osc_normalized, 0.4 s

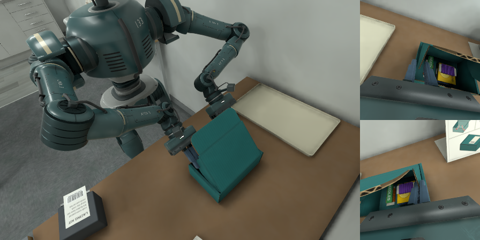R 476 -35 899, 79 -1 -61, -4 -100 -3, 2. L 465 176 905, 80 1 -60, 3 -100 4, 20. Base. Camera 703 -227 1459, -56 37 -74, 64 76 -11

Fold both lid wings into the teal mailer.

[0.000, 0.000, 0.000, 0.000, 0.000, 0.000, 1.00, -0.093, 0.309, 0.248, 0.302, 0.065, -0.381, 0.23, 0.000, 0.000, 0.000]
